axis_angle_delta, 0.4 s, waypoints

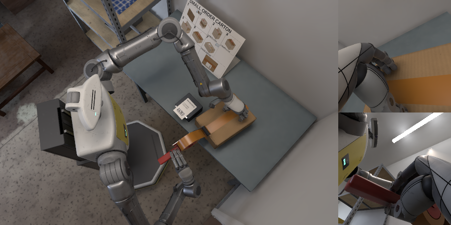R 325 -194 125, -17 99 0, 2 0 100, 17, tips 15 29 135, 24 60 135, 7 64 135, -10 67 129. L 686 -83 130, 0 -3 -100, -71 70 -2, 77, tips 11 -4 134, 25 -97 136, 6 -98 136, -11 -98 131. Base. Camera 340 -398 1374, 2 32 -95, 96 -26 -7

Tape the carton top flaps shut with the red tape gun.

right position: -0.2 -0.1 -4.8; rotation: 0.28 -0.96 0.04 9.0; gripper: 0.3; thumb: 0.6 3.5 -1.3; index: -0.1 -1.3 -0.6; middle: -0.1 -1.0 -0.5; ring: 0.0 -0.8 -0.3
left position: 0.0 0.2 -0.8; rotation: -0.70 -0.17 0.69 0.5; gripper: 7.7; thumb: 0.0 0.0 0.0; index: 0.0 0.0 0.0; middle: 0.0 0.0 0.0; ring: 0.0 0.0 0.0
base: 0.0 0.0 0.0
